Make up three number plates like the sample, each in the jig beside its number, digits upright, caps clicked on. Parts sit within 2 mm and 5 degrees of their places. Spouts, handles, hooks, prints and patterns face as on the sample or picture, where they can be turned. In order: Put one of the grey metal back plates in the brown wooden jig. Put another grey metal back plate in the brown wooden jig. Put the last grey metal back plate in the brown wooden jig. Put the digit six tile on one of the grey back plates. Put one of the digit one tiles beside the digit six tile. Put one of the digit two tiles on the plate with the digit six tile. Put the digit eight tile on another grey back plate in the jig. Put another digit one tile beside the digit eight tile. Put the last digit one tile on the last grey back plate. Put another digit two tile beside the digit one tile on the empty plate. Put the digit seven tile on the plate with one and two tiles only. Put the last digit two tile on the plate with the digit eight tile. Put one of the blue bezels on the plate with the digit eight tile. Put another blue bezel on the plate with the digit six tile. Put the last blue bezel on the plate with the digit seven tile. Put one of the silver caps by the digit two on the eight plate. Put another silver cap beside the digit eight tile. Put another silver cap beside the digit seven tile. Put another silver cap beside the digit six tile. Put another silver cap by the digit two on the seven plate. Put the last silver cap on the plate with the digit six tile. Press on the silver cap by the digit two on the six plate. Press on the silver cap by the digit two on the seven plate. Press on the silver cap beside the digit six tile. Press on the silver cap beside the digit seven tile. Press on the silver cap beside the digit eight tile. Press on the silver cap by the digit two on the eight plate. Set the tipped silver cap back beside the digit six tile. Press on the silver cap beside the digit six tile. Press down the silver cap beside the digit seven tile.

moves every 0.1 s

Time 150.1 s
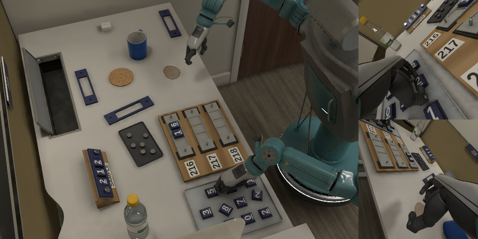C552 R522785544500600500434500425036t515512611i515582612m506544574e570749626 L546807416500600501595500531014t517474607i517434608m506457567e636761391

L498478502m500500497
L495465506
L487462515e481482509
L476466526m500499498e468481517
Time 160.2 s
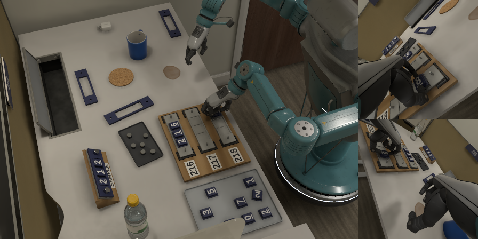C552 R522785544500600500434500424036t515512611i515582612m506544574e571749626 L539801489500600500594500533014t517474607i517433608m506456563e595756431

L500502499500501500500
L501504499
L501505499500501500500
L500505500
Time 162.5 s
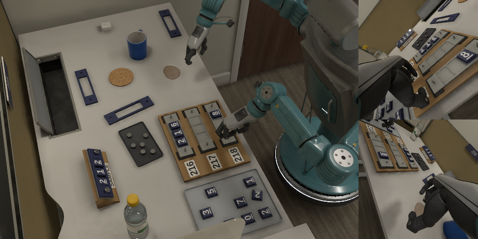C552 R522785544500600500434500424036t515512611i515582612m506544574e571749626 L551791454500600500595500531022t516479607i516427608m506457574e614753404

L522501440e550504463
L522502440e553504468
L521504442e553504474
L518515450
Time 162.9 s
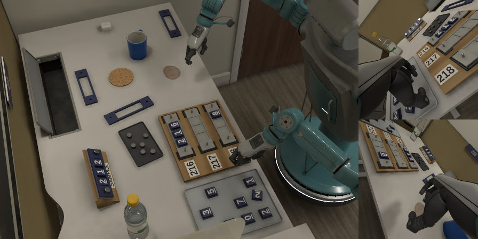C552 R522785544500600500434500424036t515512611i515582612m506544574e571749626 L559792432500600500595500531022t516479607i516427608m506457574e636755390

L513526461
L508528478
L503522492
L500512499
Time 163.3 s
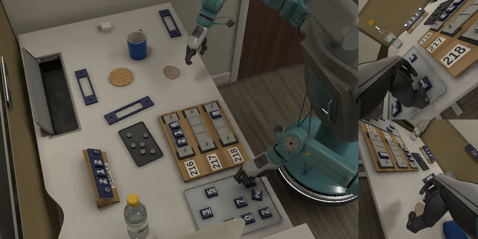C552 R522785544500600500434500425036t515512611i515582612m506544574e571749626 L563803421500600500595500531022t516479607i516427608m506457574e647759387

hold
hold
hold
L500503500
L500506500
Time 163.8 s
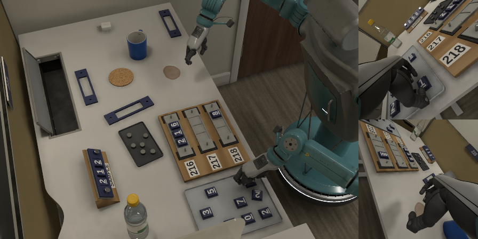C552 R522785544500600500434500425036t515512611i515582612m506544574e570749626 L563804421500600500595500531022t516479607i516427608m506457574e647760387

L500508500
L500509500
L500507500
L500505500501500501500
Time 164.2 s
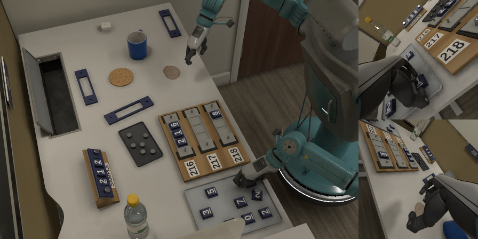C552 R522785544500600500434500424036t515512611i515582612m506544574e570749626 L563807421500600500595500532022t516479607i516427608m506457574e647761387

hold
L500500500500500500500
hold
hold
Lt501497500i501503500
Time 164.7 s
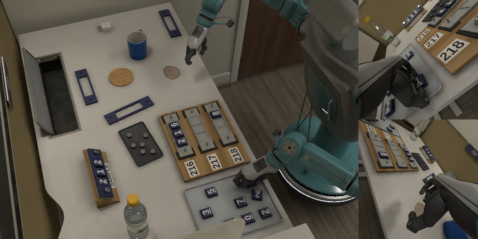C552 R522785544500600500434500424036t515512611i515582612m506544574e570749626 L563807421500600500595500532022t516479607i516427608m506457574e647761387

Lt501495500i501506500
hold
Li500506500
Lt500501500i500501500
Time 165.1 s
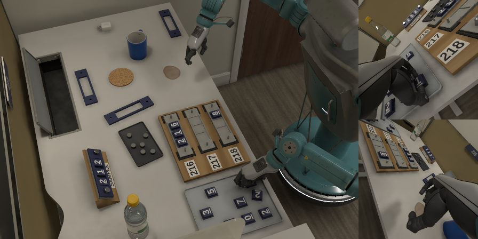C552 R522785544500600500434500424036t515512611i515582612m506544574e570749626 L563807421500600500595500532015t517475607i517433609m506457574e647761387

Lt499500499i500503498
Lt500497498i501505497m500500497
Lt500494498i501506497
Lm500500497
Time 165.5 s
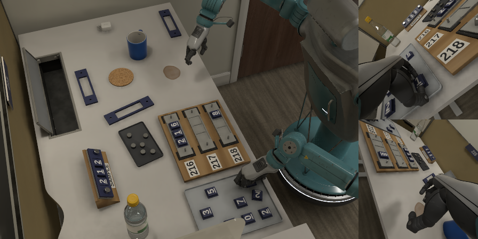C552 R522785544500600500434500424036t515512611i515582612m506544574e570749626 L563807421500600500595500532015t517475606i517434607m506457571e647761387

Lt500493498i501508498m500500497
Lm500500497
Lm500500497
L500499500m500500497
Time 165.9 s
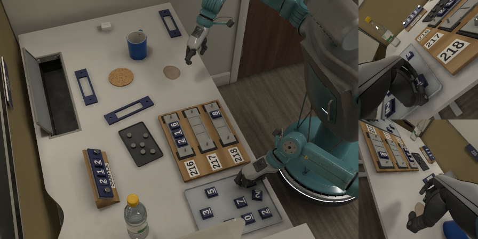C552 R522785544500600500434500425036t515512611i515582612m506544574e570749626 L563807421500600500595500532014t517474607i517434608m506457568e647761387

L500493500
L499483501m500500497
L498469506
L495460514e484482504
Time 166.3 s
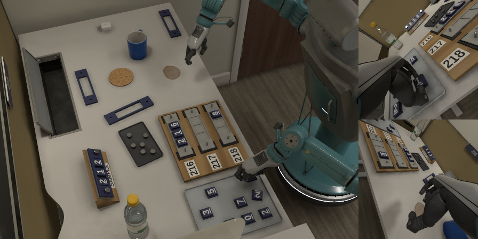C552 R522785544500600500434500425036t515512611i515582612m506544574e570749626 L562798423500600500595500532014t517474607i517434608m506457565e646759387

L489463529m500499498
L484473544
L481486554500499500500
L480495557e448492529
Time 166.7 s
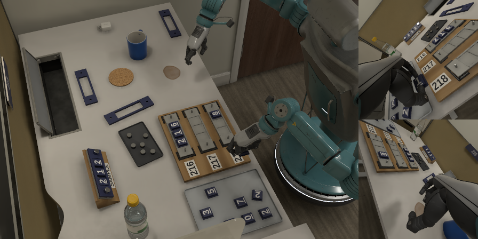C552 R522785544500600501434500425036t515512611i515582612m506544574e570749626 L555788442500600500595500532015t517474607i517434608m506456563e629753394

L479500558e450492534
L479501558
L479502558500500500500
L480506556
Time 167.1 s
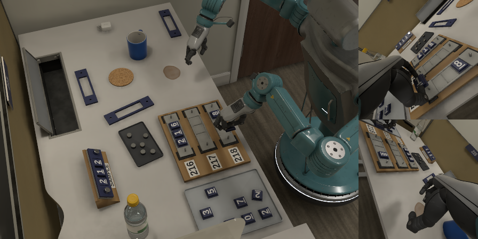C552 R522785544500600501434500425036t515512611i515582612m506544574e570749626 L546788467500600500595500533015t517474607i517434608m506456563e609751410

L483517548e470504538
L487527536
L493528520
L498522507
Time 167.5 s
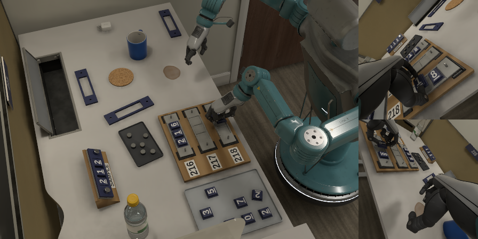C552 R522785544500600501434500425036t515512611i515582612m506544574e570749626 L542797480500600500595500533015t517474607i517434608m506456563e599755422

L500512501
L500504500
hold
hold
L500501500500499500500
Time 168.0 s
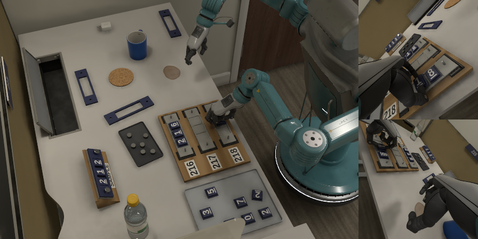C552 R522785544500600500434500424036t515512611i515582612m506544574e570749626 L542801480500600500595500533015t517474607i517434608m506456563e599757422

L500503500
L500505500
L500506500
L500504500
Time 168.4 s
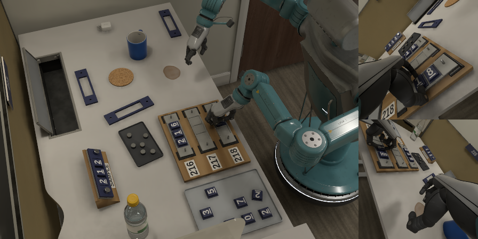C552 R522785544500600500434500425036t515512611i515582612m506544574e570749626 L542802480500600500594500533015t517474607i517434608m506456563e599758423

L500503500
hold
hold
hold
L500500500t500497499i501504498
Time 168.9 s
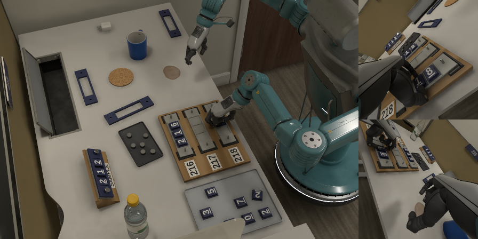C552 R522785544500600500434500425036t515512611i515582612m506544574e570749626 L542803480500600500594500533014t517474607i517434608m506456563e599758423

Lt500499500i500501500
Lt500501500i500499500
L500500500t500502500i500498500
L500499500t500503501i500498500
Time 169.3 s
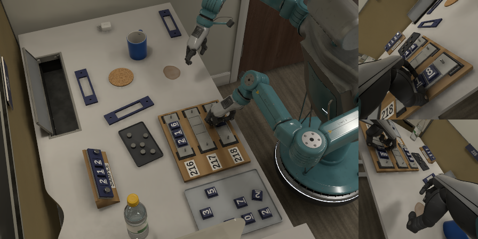C552 R522785544500600500434500424036t515512611i515582612m506544574e570749626 L542803480500600500594500533017t517475607i517432609m506456563e599758423

L500497500t500504501i500497500
L500491500t499504499i499495499m500501504
L500484497t499502499i499496499m500500506
L500476485t500500499i500498499m500499507
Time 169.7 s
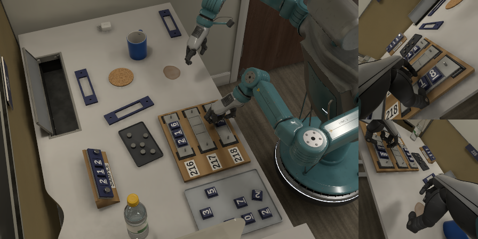C552 R522785544500600500434500424036t515512611i515582612m506544574e570749626 L542798479500600500594500533023t516479606i516427608m506456567e599756422

L501473469m500500506e515484478
L502480453m500501505e524489467
L502490443500501500500m500501504e530497463
L502498439e534502463
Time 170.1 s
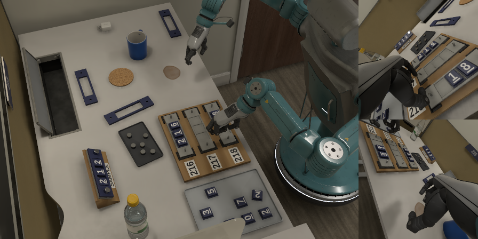C552 R522785544500600500434500424036t515512611i515582612m506544574e571749626 L543791458500600500595500533022t517479606i517427608m506457573e608752410

L502500438e536503466
L502500438500501500500
L501500438
L501500438
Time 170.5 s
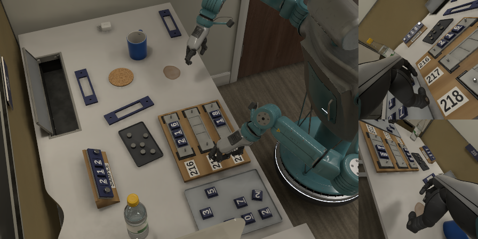C552 R522785544500600500434500424036t515512611i515582612m506544574e571749626 L543791432500600500595500531022t517479606i517427608m506457574e623754397

L502500438
L502500438500501500500e527500486
L502501438e524499489
L502502438
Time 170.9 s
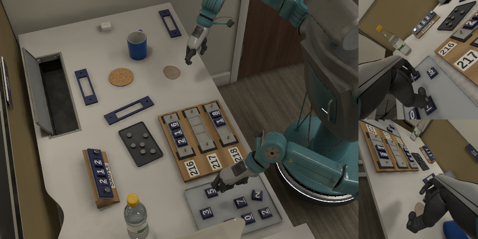C552 R522785544500600500434500424036t515512611i515582612m506544574e571749626 L544791405500600501595500531022t517479606i517427608m506457574e635755391

L502505440499501500500
L502517449
L501526461
L501527478
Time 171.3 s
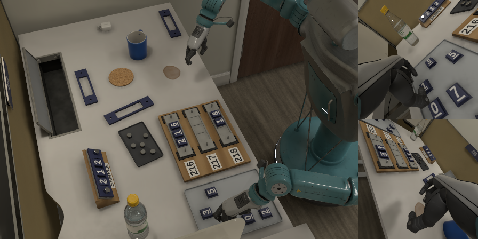C552 R522785544500600500434500425036t515512611i515582612m506544574e571749626 L545799385500600500595500530022t517479606i517427608m506457574e640758389

L500521492
L500511499
L500504501
hold
hold
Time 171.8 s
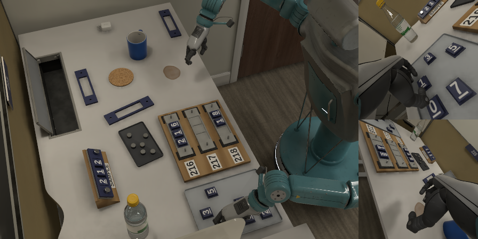C552 R522785544500600500434500424036t515512611i515582612m506544574e571749626 L545803385500600500595500530022t517479606i517427608m506457574e640760389

hold
hold
L499503500501499500500
L499507500501498501500
L499507500
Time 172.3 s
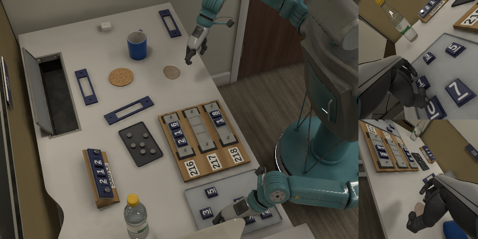C552 R522785544500600500434500424036t515512611i515582612m506544574e571749626 L544805385500600501595500531022t517479606i517427608m506457574e640761389

L499505500
L497503499
L495503498
L494502498
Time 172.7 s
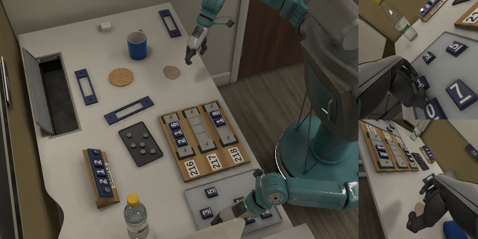C552 R522785544500600500434500424036t515512611i515582612m506544574e571749626 L543806384500600501595500531022t517479606i517427608m506457574e639762389

L495502499
L497502499
hold
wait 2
Lt500495500i500505500
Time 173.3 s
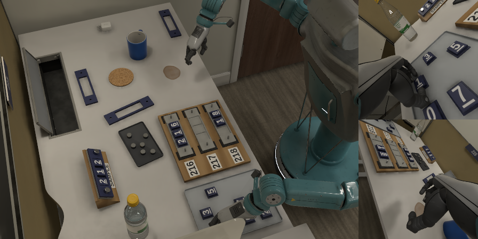C552 R522785544500600500434500424036t515512611i515582612m506544574e571749626 L542807384499600501595500531022t517479606i517427608m506457574e638762390

hold
Li500505500
Li501505500
Lt500503500i500501500
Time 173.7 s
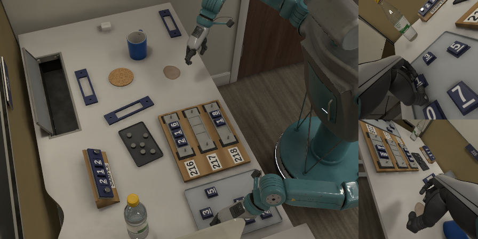C552 R522785544500600500434500425036t515512611i515582612m506544574e571749626 L542807384499600501595500531015t517474606i517432608m506457574e638762390

Lt500500499i500502499m500500499
Lt500497498i500504498m500500497
Lt500494498i501506497
Lm500500497
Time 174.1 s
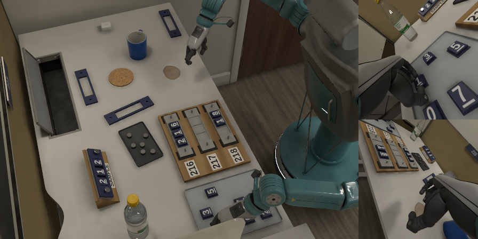C552 R522785544500600500434500424036t515512611i515582612m506544574e571749626 L542807384499600501595500531014t517474606i517433607m506457572e638762390

Lt501494498i502508497m500500497
Lm500500497
Li501508497m500500497
L500497500m500500497
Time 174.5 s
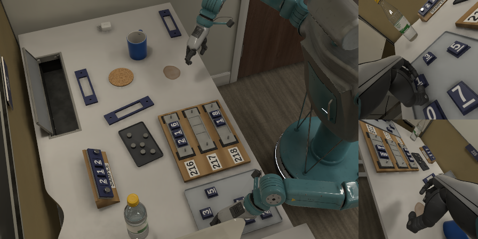C552 R522785544500600500434500424036t515512611i515582612m506544574e571749626 L542807384499600501595500531014t517474606i518433608m506456568e638762390

L500489500e500492499
L499476504m500500497
L498462510
L494459524
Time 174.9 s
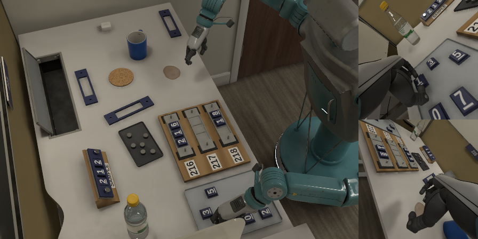C552 R522785544500600501434500425036t515512611i515582612m506544574e570749626 L541797386499600501595501531014t518474607i517433607m506456565e637758390

L491468541m500499498
L488482554
L487492559e476492512
L487498561500500499500e475493514
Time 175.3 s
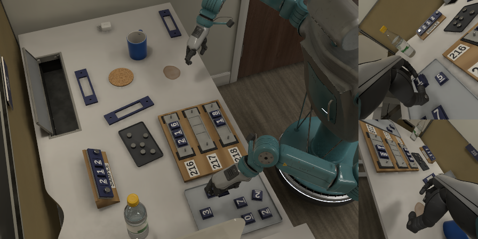C552 R522785544500600500434500425036t515512611i515582612m506544574e570749626 L537788406499600500595500531015t518474607i517433607m506455563e629754394

L488500562e472495517
L487501562e470497520
L487500561e468496524
L487500561e467496528
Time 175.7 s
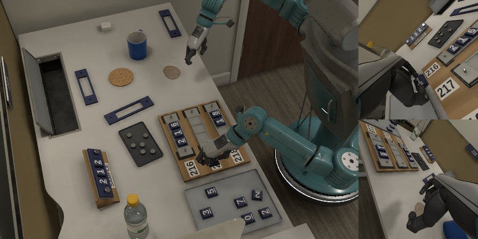C552 R522785544500600501434500425036t515512611i515582612m506544574e570749625 L531788433500600500595500532015t518474607i517433607m506455563e616752402

L487500562e467496532
L487501561e467497536
L487502561500499500500e469498539
L488510556e473502539
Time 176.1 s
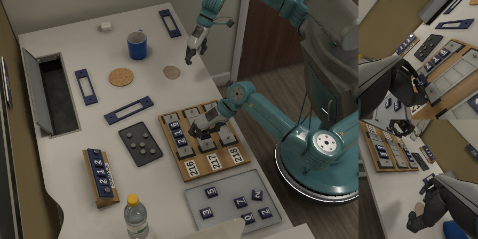C552 R522785544500600501434500425036t515512611i515582612m506544574e570749625 L526788459500600500595499532015t518474607i517433607m506455563e603750417

L490522547e480509533
L494529531t499494497e488513521
L498527514
L499518503
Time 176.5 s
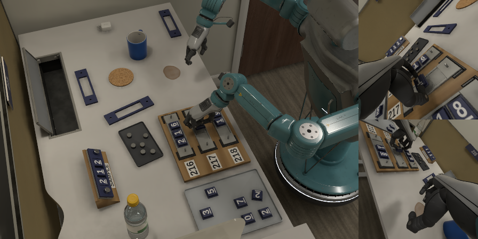C552 R522785544500600501434500424036t515512611i515582612m506544574e570749625 L523799473501600500595499533015t518474606i517433608m506455563e597755427

L500508500
hold
hold
L501502500
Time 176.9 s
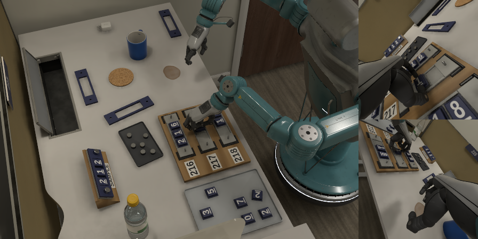C552 R522785544500600500434500424036t515512611i515582612m506544574e571749626 L523801473500600500595500532015t517474606i517433608m506455563e597756427

L501503500500501500500
L501504500
L500505500
L500504501
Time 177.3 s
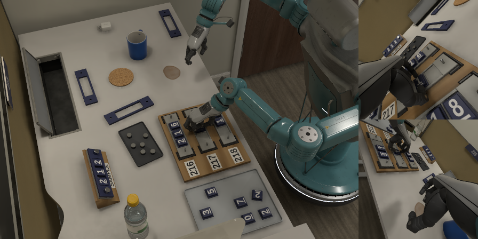C552 R522785544500600500434500425036t515512611i515582612m506544574e571749626 L523803473500600500595500532015t517474606i517433608m506455563e597757427

L500503500
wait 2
L500501500t500497499i501504499
L500500500t500500501i500501500
Lt500501500i500499500
L500500500t500502500i500498500
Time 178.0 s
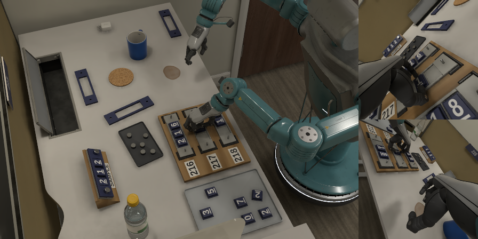C552 R522785544500600500434500425036t515512611i515582612m506544574e570749626 L523802473500600500595500532015t517474606i517432608m506455563e597757427

L500499500t500503500i500497500
L500497500t499504500i499497500
L500492500i499496500m500501503
L500487500m500500506
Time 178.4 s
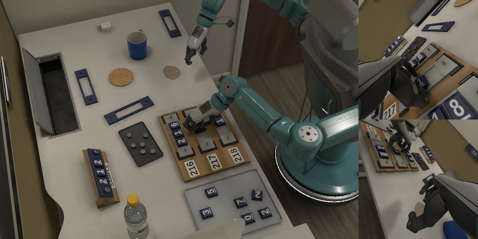C552 R522785544500600500434500424036t515512611i515582612m506544574e570749626 L523800473500600500595500532021t516478606i517428608m506456564e597756427

L500479500m500502507
L500473500m500500506
L500474500m500500505
L500482500m500499504
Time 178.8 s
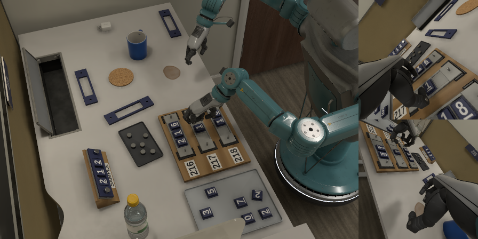C552 R522785544500600500434500424036t515512611i515582612m506544574e571749626 L523790473500600500595500532022t516479606i516427608m506457572e597752427

L500490500
L500497500
hold
hold
R500497500 L500498500
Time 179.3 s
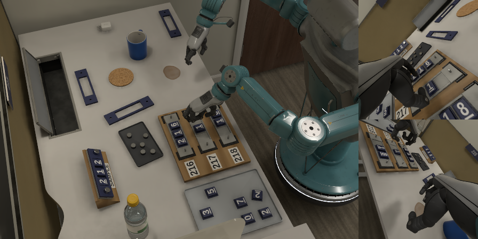C552 R522785544500600500434500424036t515512611i515582612m506544574e570749626 L523789473500600500595500532022t516479606i516427608m506456574e597751428

R501490500e500501499 L501490501500500501500e501503504
R501482500499500501500e501499498 L501481501e504503508
R502476501e502495496 L502475500e505499512
R501472501e501492494 L501472500e505495514
